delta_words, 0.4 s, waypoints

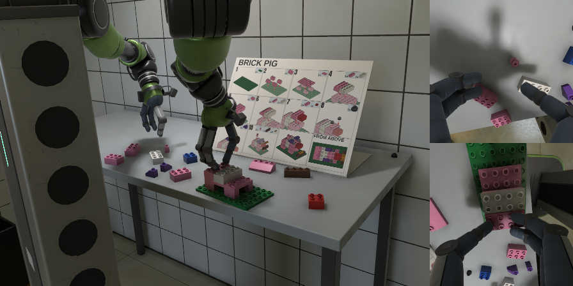R -7 330 876, -4 100 -2, -72 -4 -69, 26, tips 0 -21 144, 12 23 146, -12 20 144. L -201 335 1162, 0 100 0, 50 0 -87, 53, tips 0 36 133, 12 -35 134, -12 -34 134. Base. Camera 1138, -2 31 95, 100 6 0

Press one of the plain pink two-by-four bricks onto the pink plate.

R down 5 near 1 tipaway 0 open 15t500491503i500503502m500510506 L away 1 tipaway 0 close 1t500500500i500501500m500500500 B500500500
